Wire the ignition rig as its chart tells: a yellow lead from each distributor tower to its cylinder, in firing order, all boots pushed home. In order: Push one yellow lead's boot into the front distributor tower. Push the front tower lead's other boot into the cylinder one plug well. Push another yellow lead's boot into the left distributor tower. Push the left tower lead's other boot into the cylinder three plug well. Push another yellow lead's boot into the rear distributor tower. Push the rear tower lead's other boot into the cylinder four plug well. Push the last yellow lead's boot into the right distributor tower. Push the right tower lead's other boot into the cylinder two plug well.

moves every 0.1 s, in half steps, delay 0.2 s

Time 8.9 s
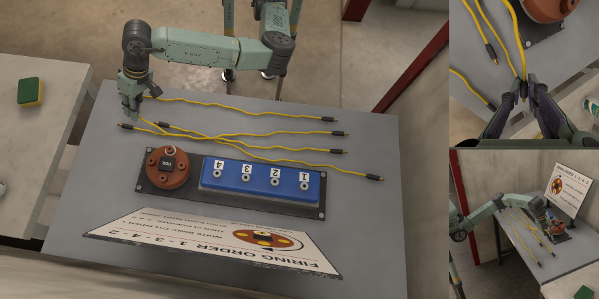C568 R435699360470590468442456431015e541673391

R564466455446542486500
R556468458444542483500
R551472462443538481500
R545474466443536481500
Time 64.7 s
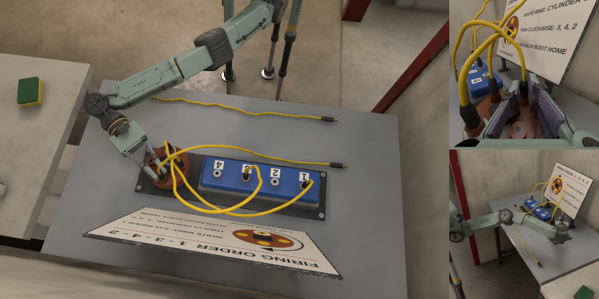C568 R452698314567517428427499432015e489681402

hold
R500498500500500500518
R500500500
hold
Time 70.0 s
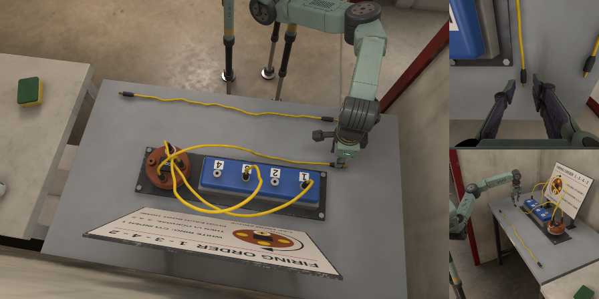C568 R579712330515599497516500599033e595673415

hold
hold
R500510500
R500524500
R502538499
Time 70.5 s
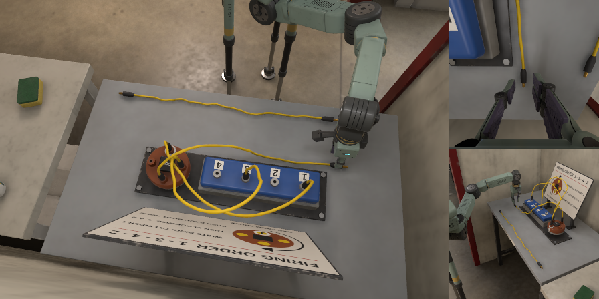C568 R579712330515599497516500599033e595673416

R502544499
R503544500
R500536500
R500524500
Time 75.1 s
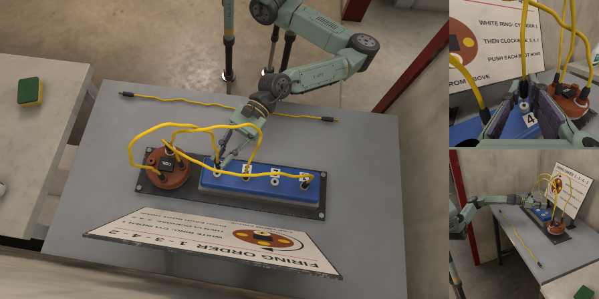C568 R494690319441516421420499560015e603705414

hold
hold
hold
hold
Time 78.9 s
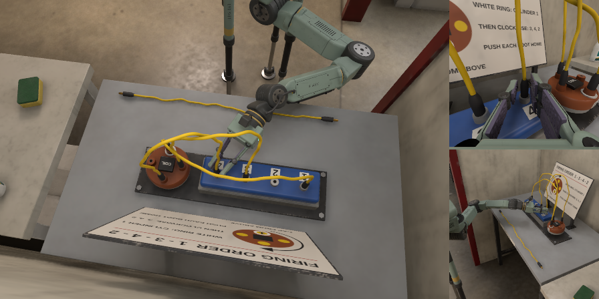C568 R493699318441517421420500560032e603712414

hold
R505498507e507494507
R510492515e511488512
R512486528503498500500e519482516
R509478540510498503500
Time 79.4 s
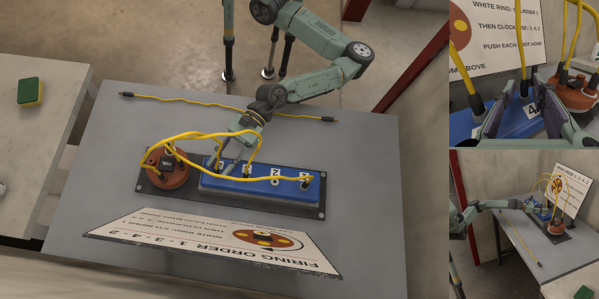C568 R494698319441517421420500560033e604711415

R498474553523496506500
R484470565537494508500
R463472572549490510500
R447480574557486511500e458416471
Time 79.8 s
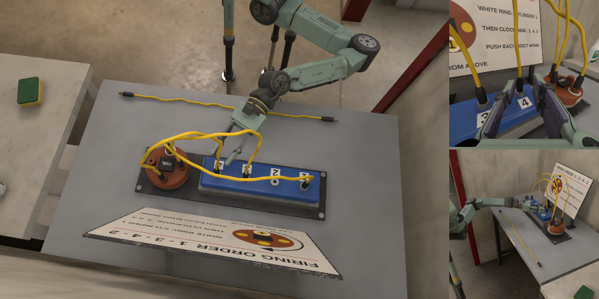C568 R495693328442524422419490557033e606702418

R434492573561482511500e442412463
R429502569562478508500
R426514562561476506500
R421522558559474505500
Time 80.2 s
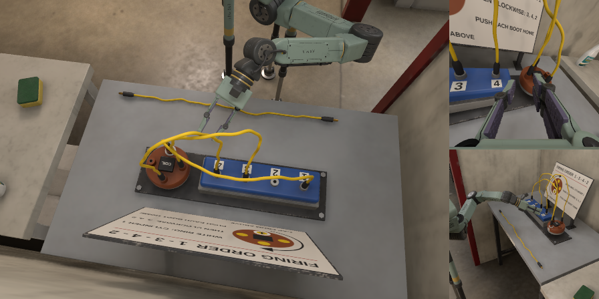C568 R483690344448550431415463537033e595685410

R421526555558472503500
R421528555558470503500e397478450
R421530555556468503500e390500448
R419536555554462501500e387496457
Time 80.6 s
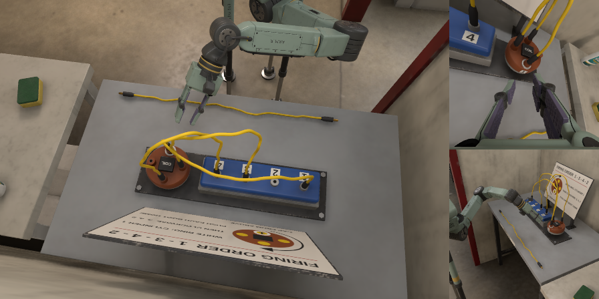C568 R466695357457575450413450499033e575675400

R417538553552458498500e382504463
R417538553551454496500e378516468
R416540554550450494500e380514479
R415536557547448494500
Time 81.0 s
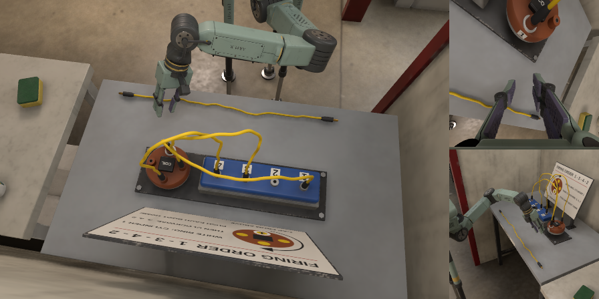C568 R448702368469591474420460455033e549676391

R414530565543442495500
R416522569537438494500
R424512570528438495500
R435506565520442493500
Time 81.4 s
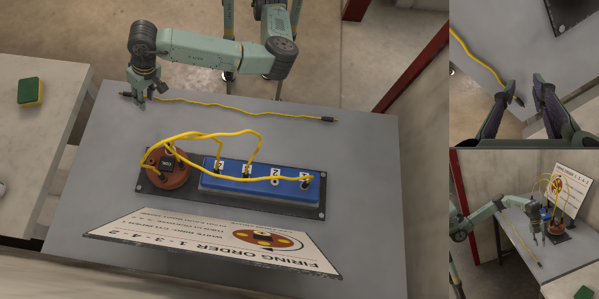C568 R429710381479598496447485417033e525676391

R452502550513456494500e449462528
R468502535507472495500e479418547
R486500515502484499500e498428538
R498500501
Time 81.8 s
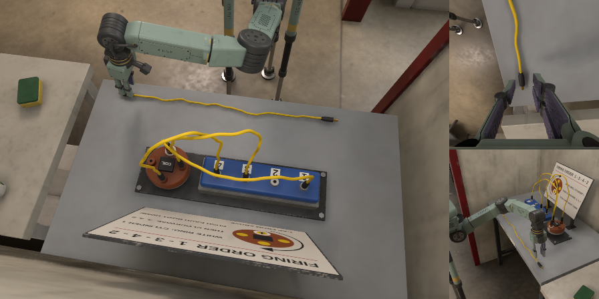C568 R417711394485599503481500402033e514667397

R500506497501500502500
hold
hold
hold
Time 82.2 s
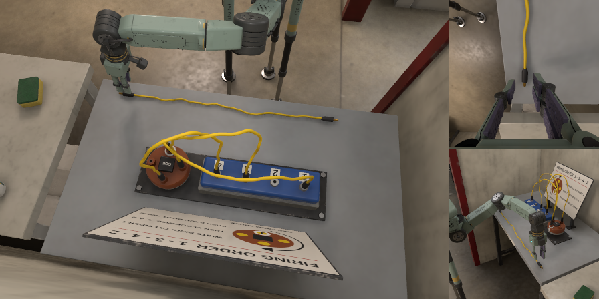C568 R416712395485599502485500401033e514663399

hold
R500512500
R500524500
R500536497e503504498
R499544498e503502498
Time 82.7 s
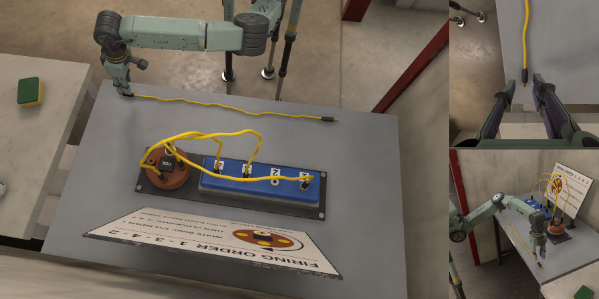C568 R416713395485599502485500401033e515664399

R500542500500502500500e502504496
R500538500e502504496
R500526500e502502499
R500516500e503500500
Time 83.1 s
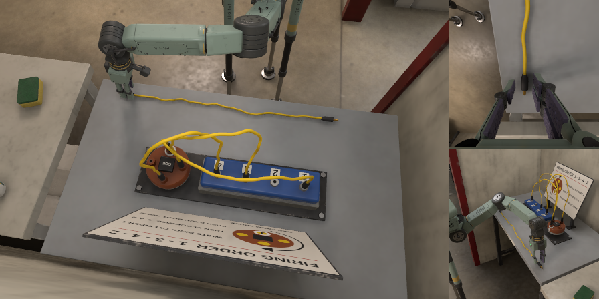C568 R415723394485599503484500401033e515665398

hold
hold
R500502500500500500467
hold
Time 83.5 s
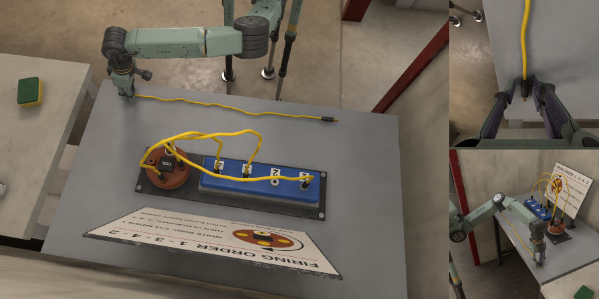C568 R415725394485599502484500401033e515665398

hold
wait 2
R500502500
hold
hold
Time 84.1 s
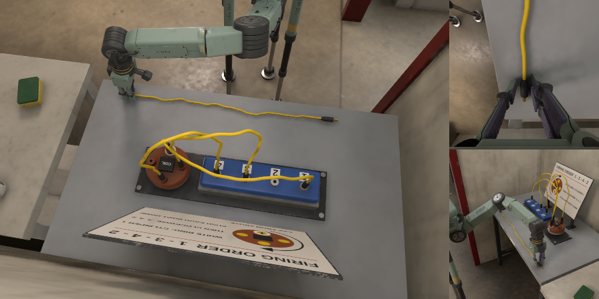C568 R415725394485599502484500401019e515665398

hold
hold
hold
hold
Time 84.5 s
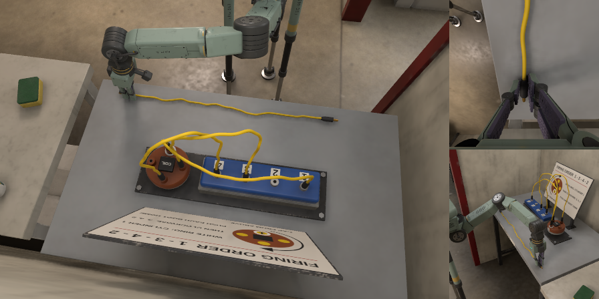C568 R415725394485599502484500401015e515665398

R500490500
R500476500
R500458497e500504497
R503442493498506501500e500518490
R512436475493518505500e511532480
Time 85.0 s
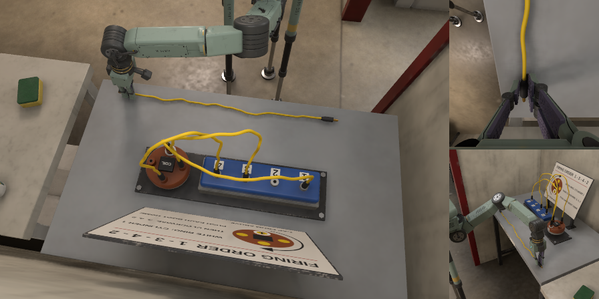C568 R415722394485599502484500401015e515665398

R521436456488530511500e526530477
R532444431483546517500e551520479
R543450411477560519500e567516480
R549456400472570522500
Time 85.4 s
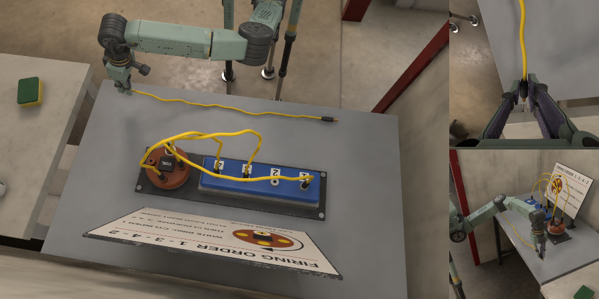C568 R419708388479598499468492406015e521670394

R549462400469572522500
R543470409464568518500
R535474422458562513500
R525480441450554506500
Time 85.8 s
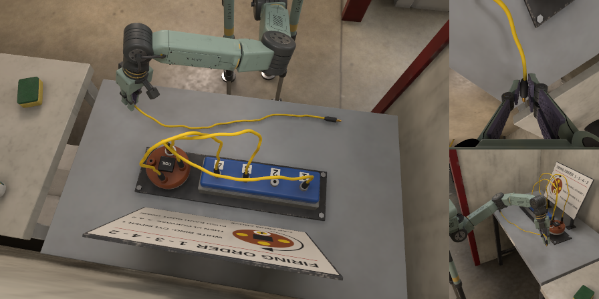C568 R429699366462592494430467437015e536675390

R518482456442546501500
R512486465438540499500
R511488468437540500500
R508490470437538500500
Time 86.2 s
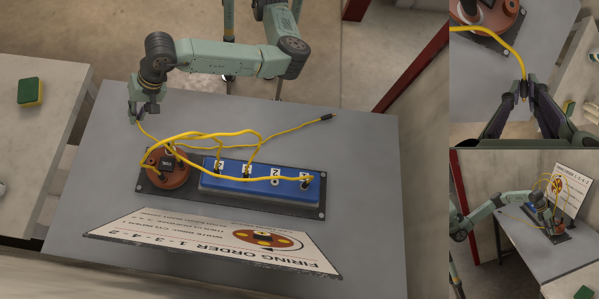C568 R435695354453585476415449485015e545676390

R508488470437538500500
R509488471437538500500e556528503
R509488471438536499500
R509488471438532499500
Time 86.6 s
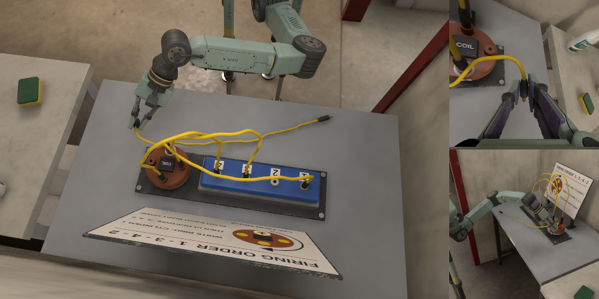C568 R437692348444569454417455533015e557679391

R509488474444524497500
R508490477453508496500
R508492480464490498500
R507494483473474497500
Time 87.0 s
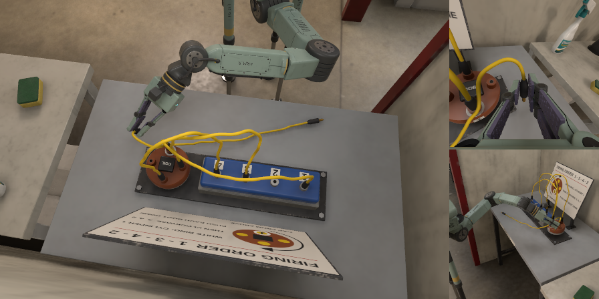C568 R439689342434547441427479565015e565684393

R509494484481462497500
R509492484482454498500
R509492484482450498500
R511492485482450498500
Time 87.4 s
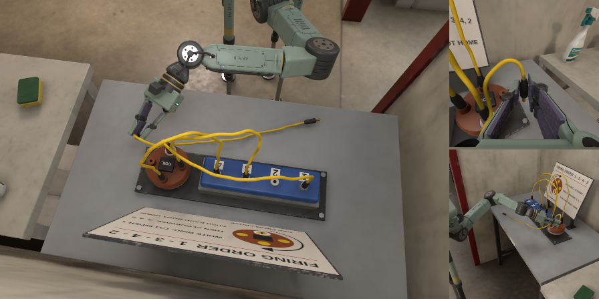C568 R441688338450535421414492551015e559679392

R511494485482450498500
R510496486484452499500
R508498487487458499500
R509502484487466499500
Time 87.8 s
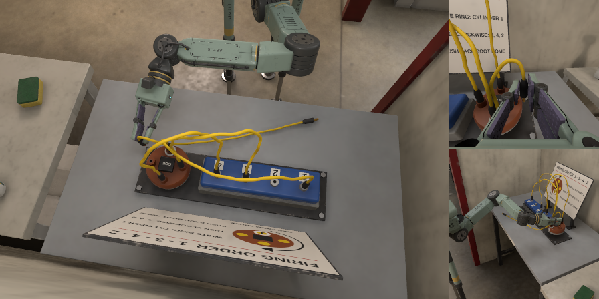C568 R443687335482524405402498518015e542674391

R506510481490474500500
R503516481494486499500
R502520482499494498500
R504516485
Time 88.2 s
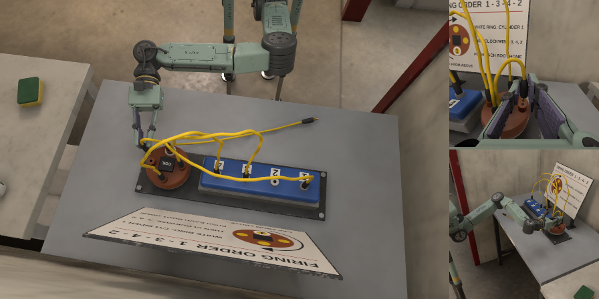C568 R444688331504516401400499496015e532674391

R500510490
R501506494
R500504500
hold
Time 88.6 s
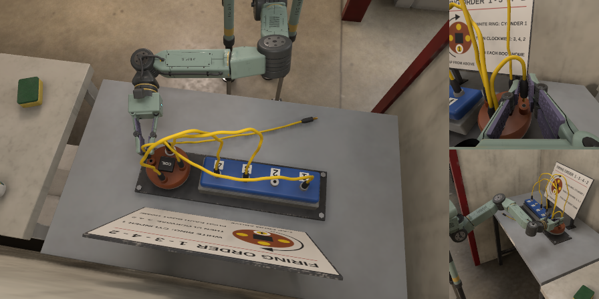C568 R444691328506516401400499494015e531676390

hold
hold
R500502500
R500508500501500502500
R500512500503500500500
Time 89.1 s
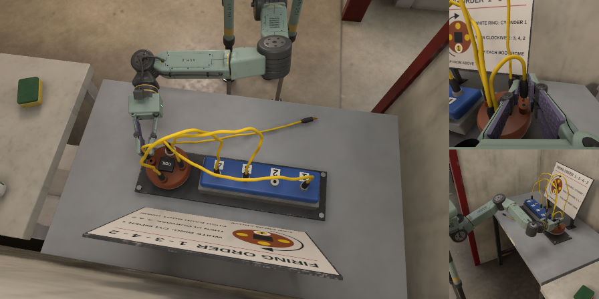C568 R444691328505516401400499494015e531676390

R502512499503500500500
R502510499
R501512502
R501512502
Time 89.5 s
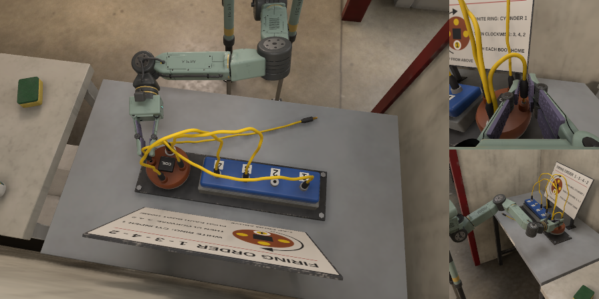C568 R444694328505518402400499494015e532677390

R500512500
R500514500
R500516503
R500518503
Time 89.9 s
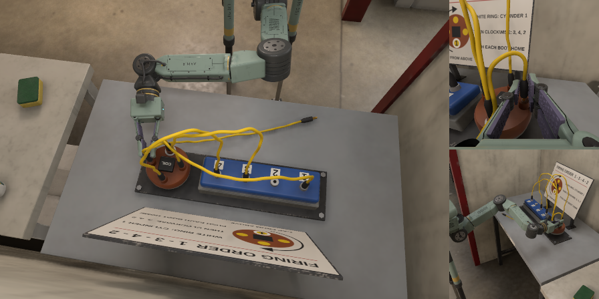C568 R445696328505517402400499494015e531678389

R500518503
R500518503
R500522503
R501524502
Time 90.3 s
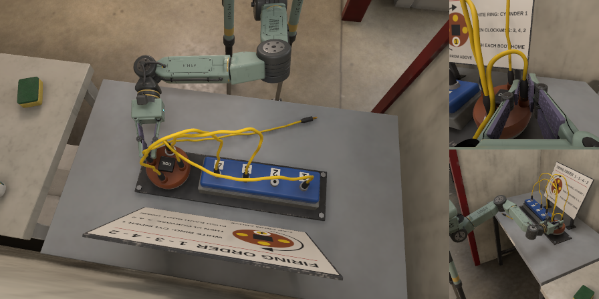C568 R445697328505516401400498494015e531679389

R500528500
R501526502
hold
hold
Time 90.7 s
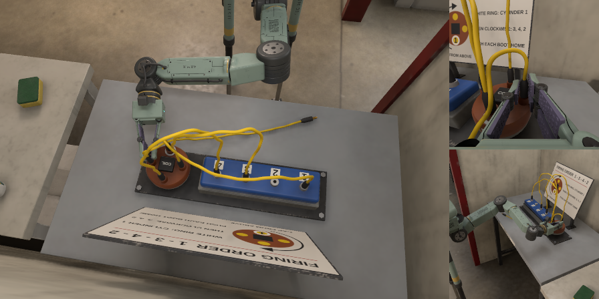C568 R445699328505515401400498495015e531680389

R500518500
R500510500
R500504500
R501496502
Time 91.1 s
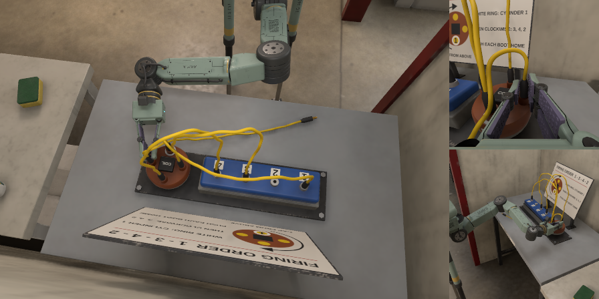C568 R444699328505515401400498495015e531680389

hold
hold
R500498503500500500518
R500500503
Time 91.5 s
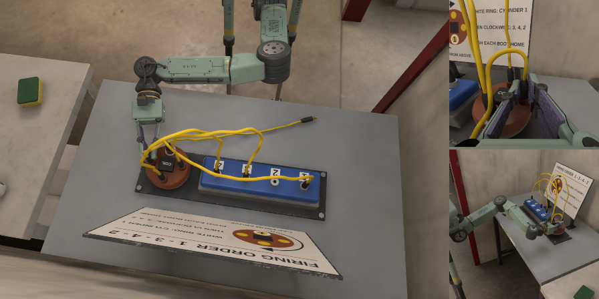C568 R444698328505517402400499495015e531680389

hold
hold
hold
hold
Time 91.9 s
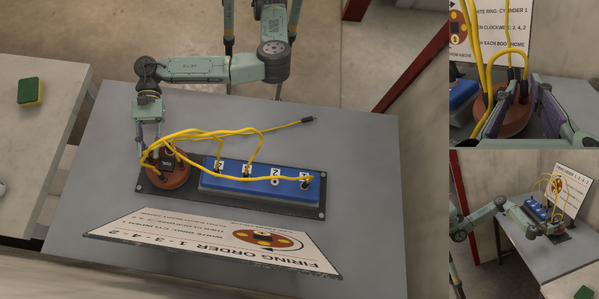C568 R444698328505517402400499495033e531680389

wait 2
R500496507e498490504
R500492517
R501488536500502500500
R506486550502508499500
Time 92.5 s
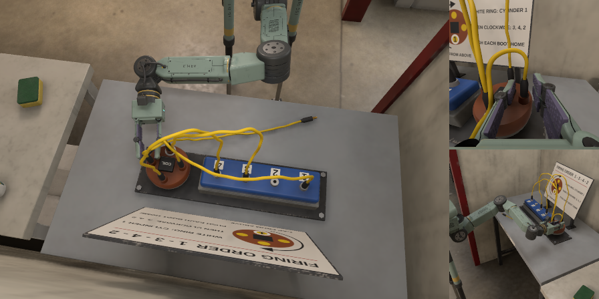C568 R444698329505517402400499495033e531678389

R518484563504516492500
R535486568506522484500
R560494565510530476500
R583504556513536466500e636500520
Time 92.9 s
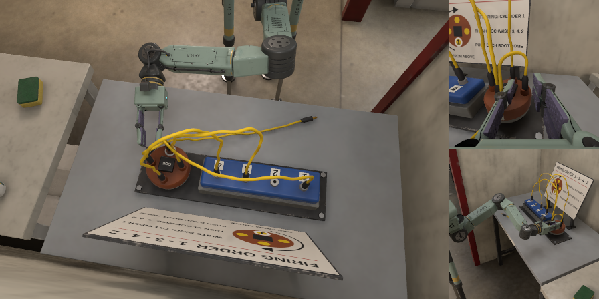C568 R447695341497519402400503504033e540674391

R607512547516538457500e656526527
R617516538517536451500e662540540
R622516532515536448500e658530565
R625516532517538447500
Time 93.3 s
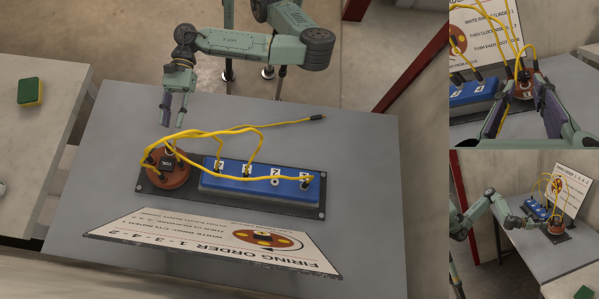C568 R466696353479533408409527530033e572677398

R622516532518536449500
R623516533519534450500
R622518534523530452500
R613520536526526457500
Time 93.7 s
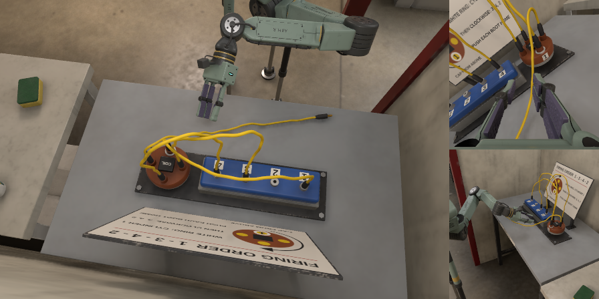C568 R492699361472553420436552557033e602680419

R603522535531518461500e544506562
R598524536535510463500e528500544
R598524536539506465500
R595524534540502470500
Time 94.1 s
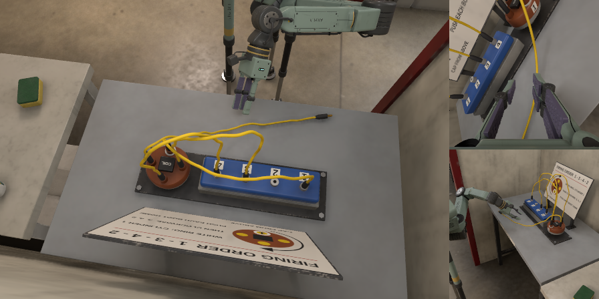C568 R516704369479575438464553577033e612682434

R595522524543500470500
R595518509544500472500e495462521
R592512492543500475500
R592508477543498477500
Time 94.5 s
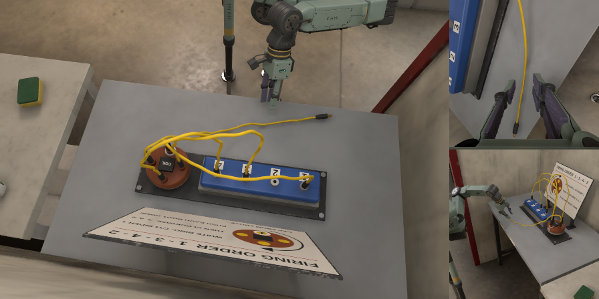C568 R539709376499594467477532592033e614677440

R581508470541496481500
R567506470534496486500
R549502476525498487500
R532502483516498491500
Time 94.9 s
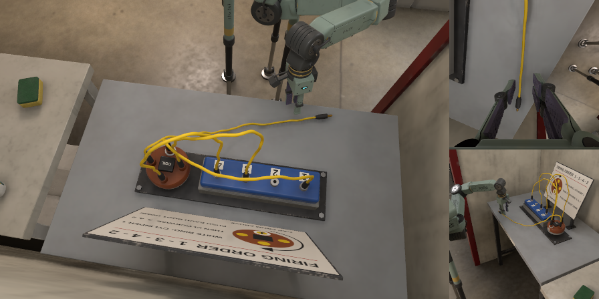C568 R555711371510599493478509597033e610673436

R516502491
R507504495
R502504499
R500504500
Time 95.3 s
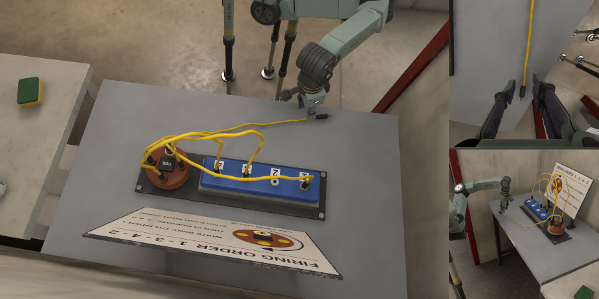C568 R560711368515599504477500597033e608673433

hold
hold
hold
R508504501500504500500
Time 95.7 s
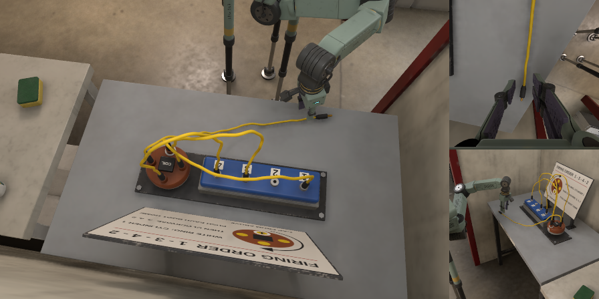C568 R561712368515599503477500597033e608673433

R518508505500506500500
R532514507500510500500
R545520508500514500500e520504535
R546524509500514500500e518492543
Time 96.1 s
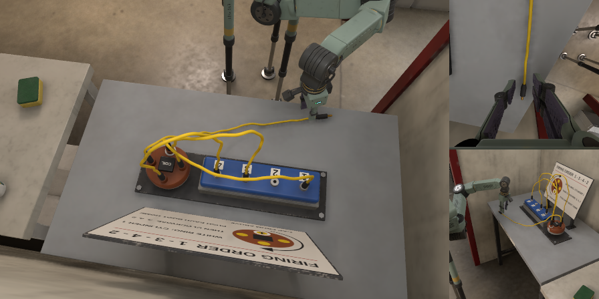C568 R564713369515599503482500598033e611675436

R539524510502512499500e517500535
R526526506500508500500
R514530502500504500500
R504528499
